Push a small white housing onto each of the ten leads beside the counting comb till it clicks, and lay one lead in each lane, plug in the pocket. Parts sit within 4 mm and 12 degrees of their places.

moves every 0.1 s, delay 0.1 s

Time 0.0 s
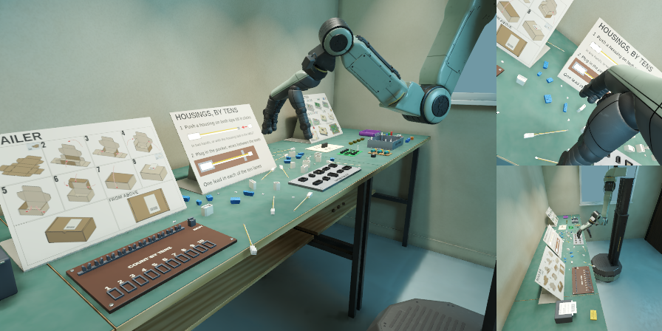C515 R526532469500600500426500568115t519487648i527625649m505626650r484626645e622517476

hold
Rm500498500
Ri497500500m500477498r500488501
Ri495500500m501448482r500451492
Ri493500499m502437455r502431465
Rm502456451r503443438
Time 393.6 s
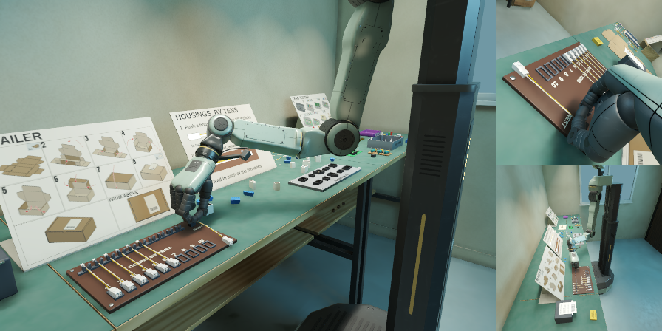C515 R464586442492599493449490415000t526550629i526564631m508553581r487550572e565539481

R495499504
hold
hold
Rt496505497
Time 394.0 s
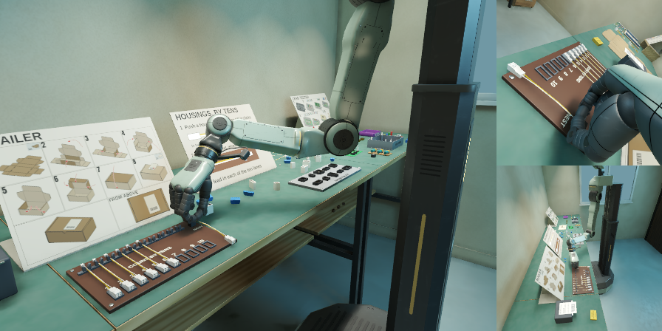C515 R463585442492599493449490415000t527550629i526564631m508553582r487549573e564539481

R496500502
Rt496506496i501494497
R498500501501501501500m500500499r500501499
R500500499501502501500t496507495i501493496
R501499499500502501500
R501497499t496508495m500500498r500500499
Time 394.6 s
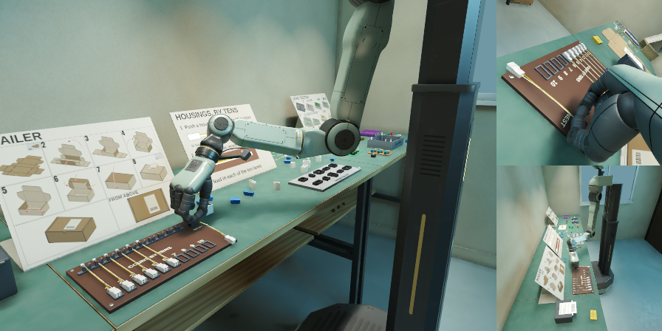C515 R463586442491599494448490415000t526550629i526564631m508553582r487550573e565539481

R500489499
R498481499t497506496i500494497
R489478493t498504497i500496498m500500501
R479480485m500500502r500500501
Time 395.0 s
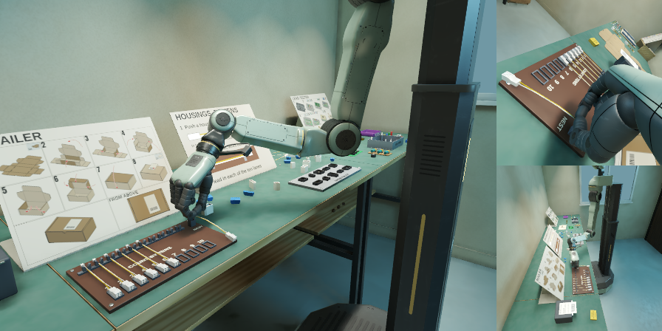C515 R463581442490599494447490416000t522550628i525564631m508553580r487550572e565539481

R469488477
R463498473m500500502r500499502
R462502473
R466503476500500500500
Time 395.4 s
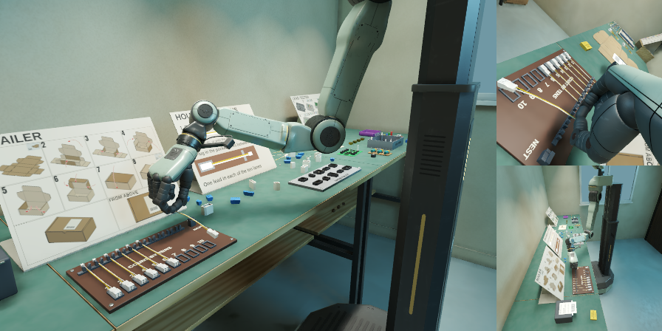C515 R450576433491599494447490416000t522550628i525564631m508553582r487550573e551536478

R477506484
R487509491
hold
R499502500
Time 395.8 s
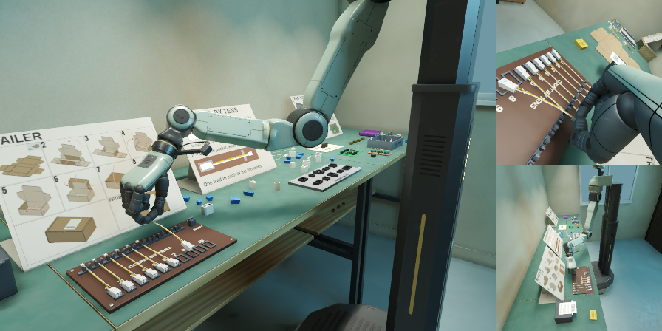C515 R439579426492599495447491416000t522550628i525564631m508553583r487549574e540531474

hold
hold
R502500499499504499500
R503500498498508496500
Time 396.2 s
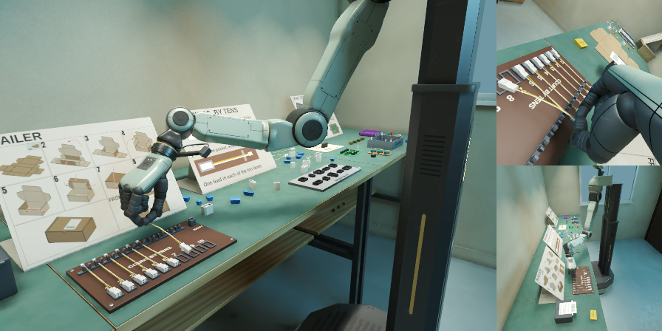C515 R439579425491599494447490416000t522550628i525564631m508553583r487549574e540531474

R503500499497509496500
R502500499497508497500
hold
hold
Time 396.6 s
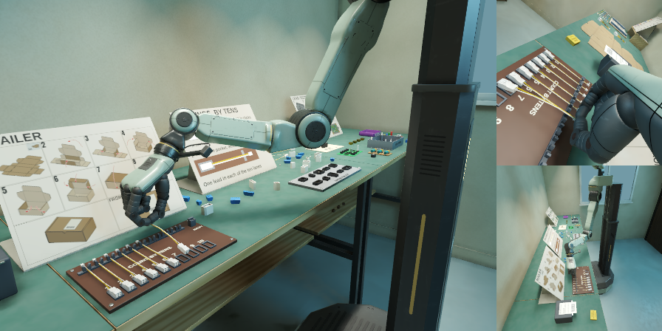C515 R440579425495599491437490423000t522550628i525564631m508553583r487549574e542532474

hold
R499503499
R498507497501499501500
R499509498
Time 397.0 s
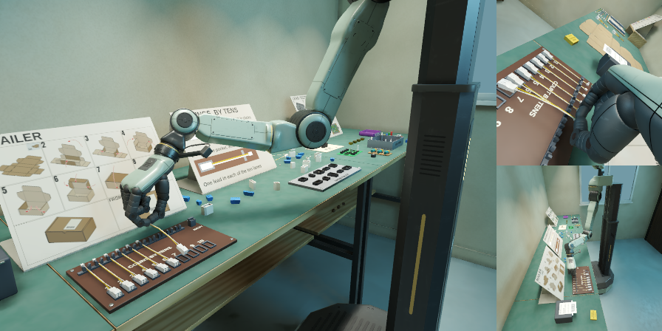C515 R440580424495599491436490424000t522550628i525564631m508553583r487549574e542532474

R500509499501500501500
R501508499501501501500
R501506499501503501500
R500504500
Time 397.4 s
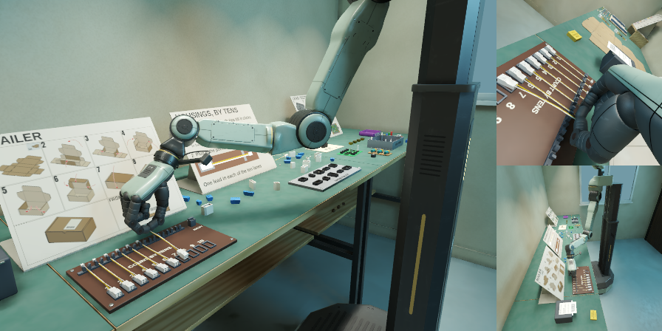C515 R440583424494600493437491423000t522550628i525564631m508553583r487549574e542532473

R501503500
R502502499
R503502498500499500500
hold
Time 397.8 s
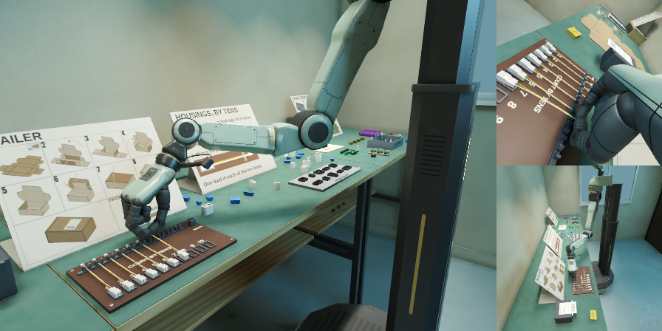C515 R440585423493600493435491425000t522550628i525564631m508553583r487549574e543533473

hold
hold
R499499500499501500500
R498497501
R498497502500502500500
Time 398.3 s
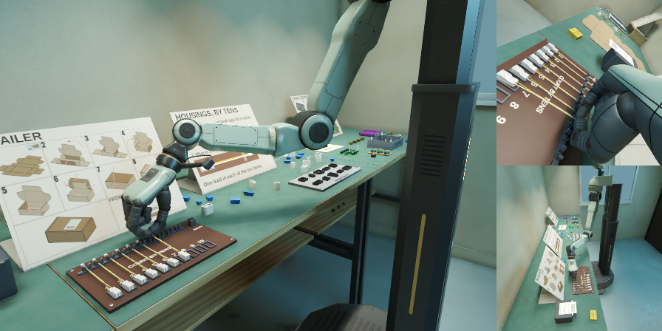C515 R440586423493600493435491424000t522550628i525564631m508553583r487549574e544533473

R498498501
R499499501
hold
R500501500
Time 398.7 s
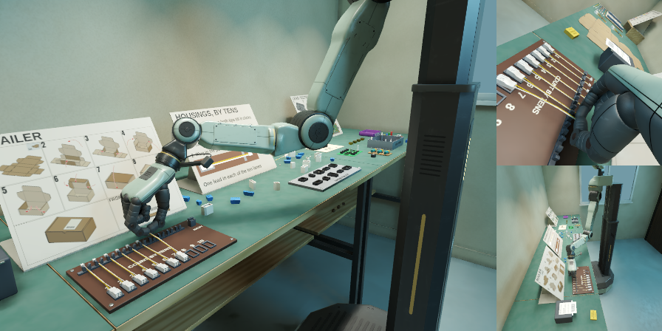C515 R440584424493600493434490426000t522550628i525564631m508553583r487549574e543533473

R501502499
R502502498500499500500
R503502498500498500500
hold
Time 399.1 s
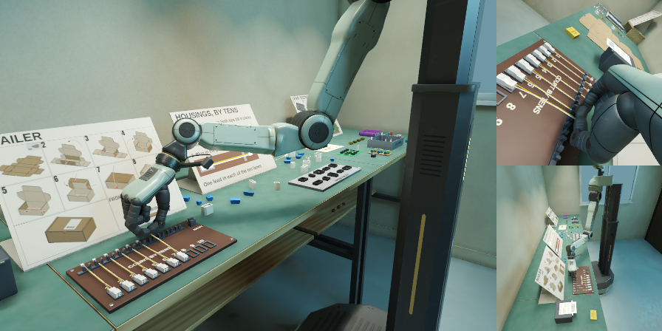C515 R440585423493600493434490425000t522550628i525564631m508553583r487549574e544533473

hold
hold
hold
hold
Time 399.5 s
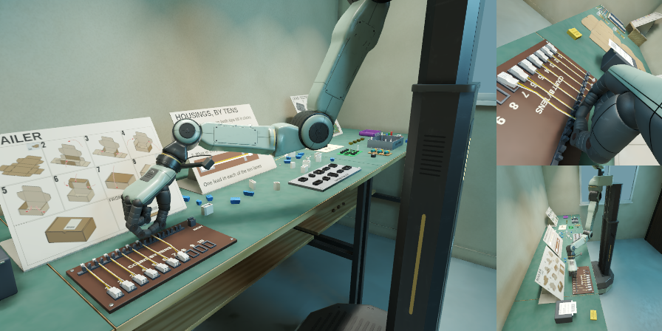C515 R440585423493600493435490425000t522550628i525564631m508553583r487549574e544533473

Rt500502499i500498499
Rt500501500i500499500
Rt500499500i500501500
hold
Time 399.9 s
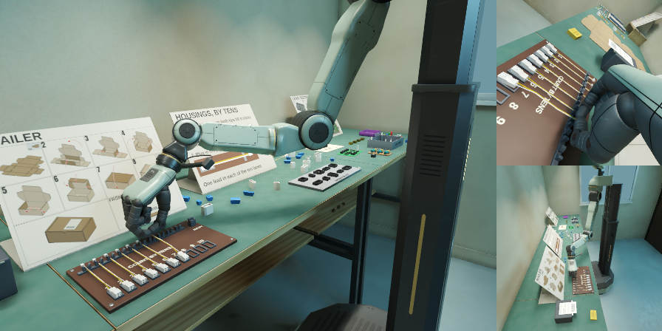C515 R440585423493600493435490425000t522550629i525564631m508553583r487549574e544533473

Rt500498500i500502500
Rt500498500i500502500
Rt500494500i499505500m500500503r500500503
Rt501494500i499505500r500500504
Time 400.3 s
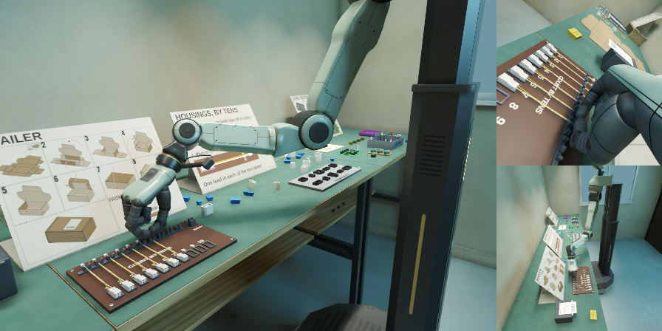C515 R440585423493600493435490425000t521548629i525566631m508553583r487549574e544533473

Ri499504500r500500504
Rm500500503r500500503
Rt500499500
Rm500500503
hold
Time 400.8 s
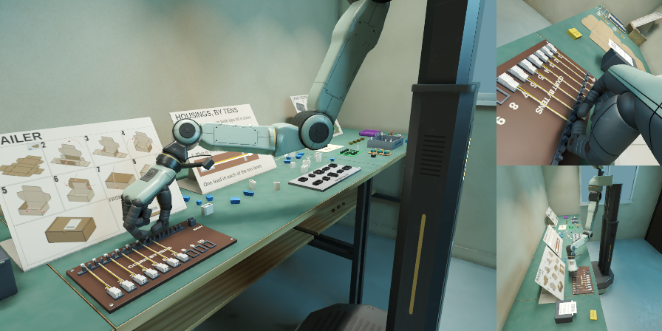C515 R440585423493600493435490425001t522542629i524571631m508552588r487549579e544533473

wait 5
R500499500
R500496500
R503491503
R508487510500502499500
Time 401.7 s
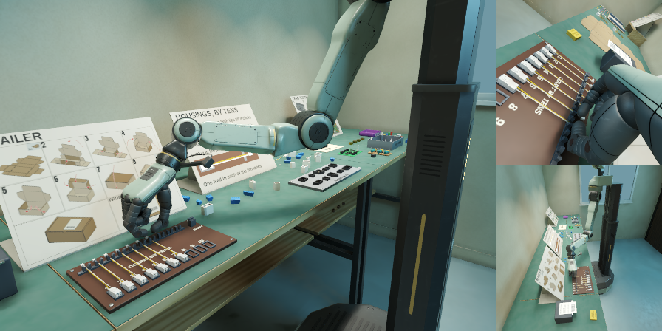C515 R440584423493600493435490425001t522542629i524571631m508552589r487549579e544533473

R515487522500504498500
R524490534500506498500
R531493543500508498500
R535495548499509497500
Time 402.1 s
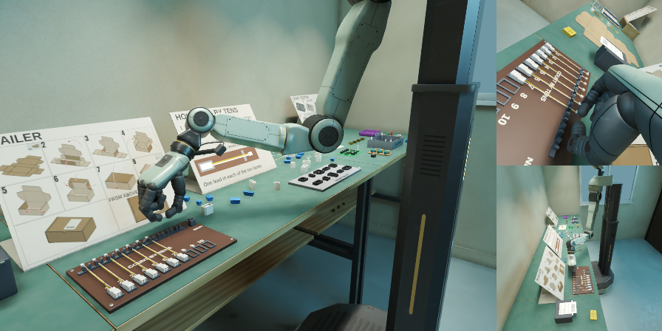C515 R449579434495600493429491430001t522542629i524571631m508552589r487549579e552536477

R535496550499509496500
R535496550500509496500
R535495549500508496500
R536495550500508496500
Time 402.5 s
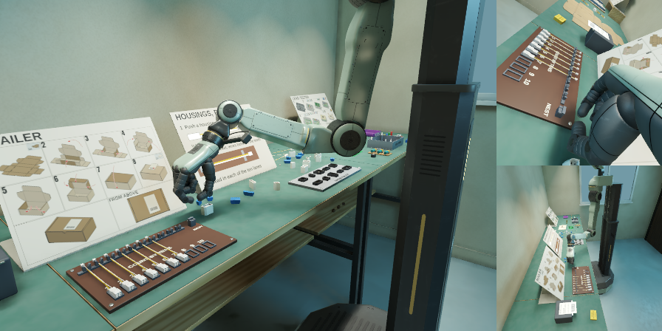C515 R465577456497600492420493440001t522542629i524571631m508552589r487549579e570540482

R536496550500509496500
R535496550500509497500
R535495550500509497500
R534495548500508496500
